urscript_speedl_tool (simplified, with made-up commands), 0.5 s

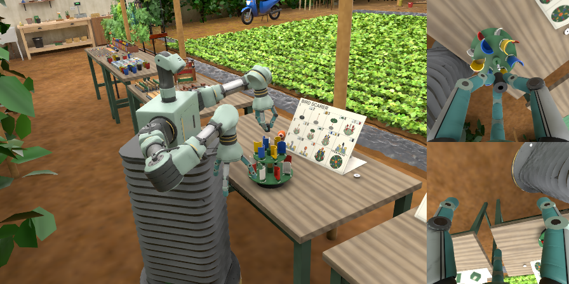R 6 665 1103, 1 100 0, 30 0 96, 142, tips 0 -82 147, 71 41 147, -71 41 147. L 186 651 1528, 12 99 -2, 97 -12 20, 17, tips 0 19 147, 12 -7 146, -14 -9 146. Base. Camera 942, -4 42 91, 100 9 0

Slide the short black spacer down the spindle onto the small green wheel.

right: speedl(in_tool([0.000, 0.000, 0.000, 0.00, 0.00, 0.00]), a=5)
right: rq_move(0)
right: set_thumb([0.000, 0.000, 0.000])
right: set_index([0.000, 0.000, 0.000])
right: set_middle([0.000, 0.000, 0.000])
left: speedl(in_tool([0.001, 0.007, 0.002, 0.00, 0.00, 0.00]), a=5)
left: rq_move(251)
left: set_thumb([0.000, 0.000, 0.000])
left: set_index([0.000, 0.000, 0.000])
left: set_middle([-0.001, 0.003, -0.002])
set_base([0.000, 0.000, 0.000])
